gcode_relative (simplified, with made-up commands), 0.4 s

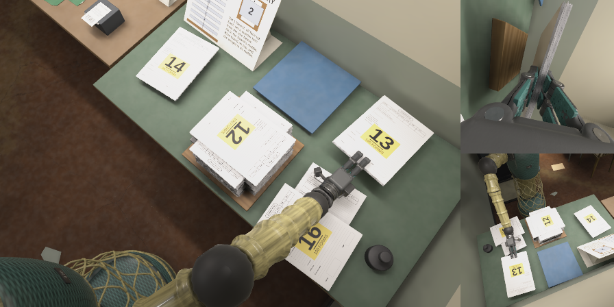R 1071 -430 125, 99 -9 -14, 14 -1 99, 11. Base. Camera 568 -405 1160, 22 28 -93, 67 -74 -7

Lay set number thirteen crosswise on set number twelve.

G91 G1 X-41.6 Y42.6 Z38.6 A0.0 B-0.2 C0.4 S0.0
